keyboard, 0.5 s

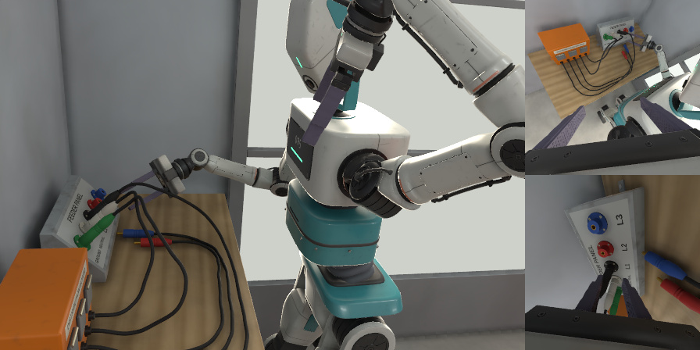R -357 618 1255, -72 32 -62, 56 79 -25, 45. L 112 200 794, -26 90 35, 19 -31 93, 128. Base. Camera 751, 3 38 93, 100 -8 0

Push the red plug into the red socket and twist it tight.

R> d25 f2 w22 i25 q15 j16
